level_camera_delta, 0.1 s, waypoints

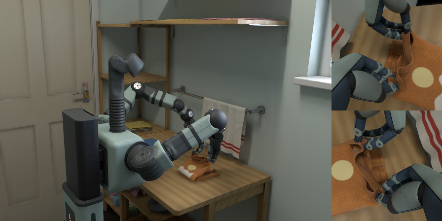R 221 634 1479, -28 93 -22, 35 31 88, 0, tips 14 35 103, 17 48 105, 3 46 104, -11 42 102. L 155 630 1561, -30 93 -20, -95 -31 0, 0, tips 14 -35 103, 19 -48 105, 3 -48 105, -11 -42 102. Base. Camera 726, 0 25 97, 100 -1 0

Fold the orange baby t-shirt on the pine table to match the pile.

R521525514491500514500t501516493i500487495m500496498r500500500 L520524514492500512499t501482492i498513495m500507497r500499500 B500500500
